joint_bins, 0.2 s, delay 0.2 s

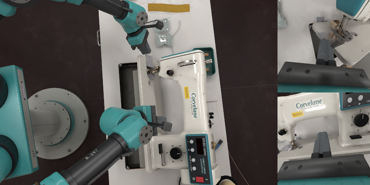R joints -13 34 93 106 -30 72, 706 -135 1040, 70 -10 -71, -14 -99 0, 0. L joints 1 50 83 36 35 129, 730 163 867, 29 -62 -73, -42 -77 48, 0. Camera 629 -119 1834, 3 11 -99, 98 -22 1

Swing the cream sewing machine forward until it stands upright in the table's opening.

128 128 128 128 128 128 0 127 128 129 128 127 128 0
